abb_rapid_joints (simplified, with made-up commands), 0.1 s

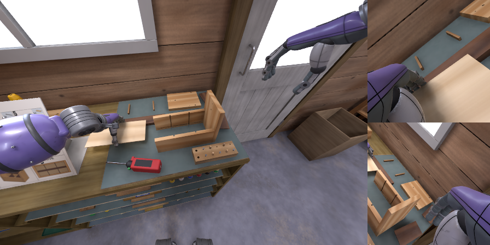R joints 108 73 -52 118 96 -82 11, 443 -248 336, 0 0 -100, 82 57 0, 62, tips 15 8 124, 21 85 126, 4 85 125, -12 86 122. L joints 69 68 -63 116 35 -63 63, 495 292 49, 0 2 -100, -99 -14 0, 96, tips 15 20 118, 21 -111 121, 4 -108 125, -13 -110 120. Torso joints 441. Base. Head 0 49. Camera 160 0 501, 66 0 -75, 0 -100 0
T_ROB_R: MoveAbsJ [108.0,73.5,-52.4,117.8,96.4,-81.7,10.8], v10, fine, tool0;
T_ROB_R: g_MoveTo 62.1;
T_ROB_R: Set_thumb [14.9,8.2,124.4];
T_ROB_R: Set_index [21.1,85.1,125.7];
T_ROB_R: Set_middle [3.9,85.4,125.4];
T_ROB_R: Set_ring [-12.0,86.1,122.0];
T_ROB_L: MoveAbsJ [69.2,68.0,-63.3,115.7,35.1,-63.0,63.4], v10, fine, tool0;
T_ROB_L: g_MoveTo 96.0;
T_ROB_L: Set_thumb [15.3,20.4,118.5];
T_ROB_L: Set_index [21.1,-110.7,121.1];
T_ROB_L: Set_middle [3.6,-107.7,125.1];
T_ROB_L: Set_ring [-12.7,-109.6,120.4];
Set_torso [440.6];
Set_base [0.0,0.0,0.0];
Set_head [0.0,49.0];

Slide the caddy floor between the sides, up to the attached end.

T_ROB_R: g_MoveTo 62.7;
T_ROB_R: Set_thumb [15.0,8.2,124.5];
T_ROB_R: Set_index [21.1,85.0,125.7];
T_ROB_R: Set_middle [3.9,85.6,125.5];
T_ROB_R: Set_ring [-12.0,86.0,122.0];
T_ROB_L: MoveAbsJ [67.5,67.7,-63.5,121.5,32.0,-67.6,68.3], v300, fine, tool0;
T_ROB_L: Set_thumb [13.6,15.8,119.8];
T_ROB_L: Set_index [21.2,-106.9,122.6];
T_ROB_L: Set_middle [3.8,-100.5,126.1];
T_ROB_L: Set_ring [-12.6,-108.9,120.4];
Set_base [0.0,-0.1,0.0];
Set_head [-0.1,48.8];
